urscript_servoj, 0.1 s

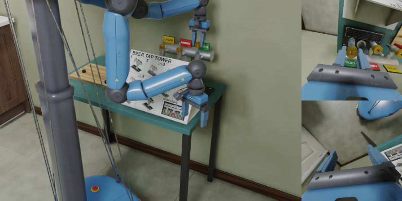R joints 41 -10 125 0 -113 -41, 290 -401 186, 1 -1 -100, 0 100 -1, 94. L joints -24 60 40 0 -100 44, 674 -52 320, -1 0 -100, -35 94 0, 34. Torso joints 771. Base. Camera -616 -1202 969, 55 66 -50, 76 -64 -1
servoj([0.7231, -0.1810, 2.1803, 0.0007, -1.9806, -0.7235]) # right
rq_move(0) # right
servoj([-0.4237, 1.0494, 0.6904, -0.0008, -1.7453, 0.7765]) # left
rq_move(162) # left
set_torso([0.771])
set_base([0.000, 0.000, 0.0000])

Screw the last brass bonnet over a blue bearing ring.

servoj([-0.4243, 1.0498, 0.6748, -0.0008, -1.7302, 0.7772]) # left
rq_move(188) # left
set_base([0.000, 0.000, -0.0003])
